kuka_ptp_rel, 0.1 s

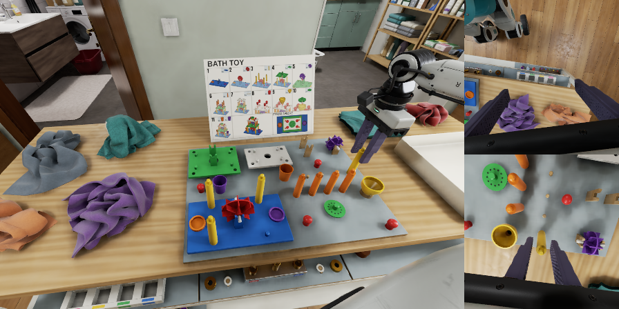R joints 91 84 -93 83 -90 88 -73, 402 -570 99, 0 0 -100, 96 -29 0, 34. L joints 142 67 -103 110 -58 115 -131, 330 329 355, 0 0 -100, 0 100 0, 128. Torso joints 386. Base. Head -24 43. Camera 146 -34 520, 67 -30 -68, -41 -91 0

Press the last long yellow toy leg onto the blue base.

R: PTP_REL {A1 -0.25, A2 -0.10, A3 -0.14, A4 -0.29, A5 0.05, A6 -0.38, A7 -0.19}
